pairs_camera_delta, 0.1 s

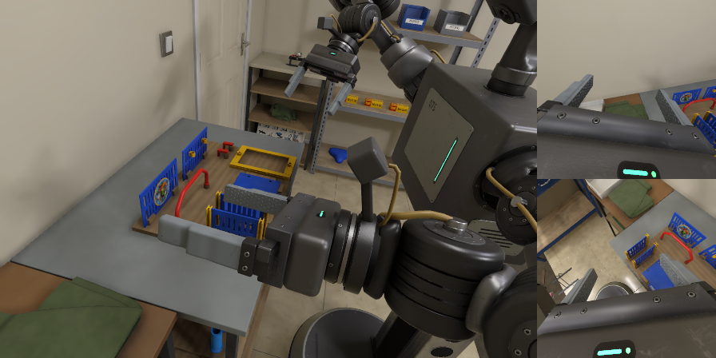R 93 -178 687, -53 85 -1, -74 -46 49, 110. L -57 30 301, -94 -22 26, 30 -19 93, 110. Base. Camera 653, 11 -81 -58

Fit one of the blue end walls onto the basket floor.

R: position x=+0 y=-1 z=+1 rotation rx=-0.1 ry=+0.0 rz=+0.0 | L: position x=+0 y=-1 z=+1 rotation rx=+0.0 ry=+0.0 rz=+0.0 | base forward=-8 left=+0 turn_left=+5.4
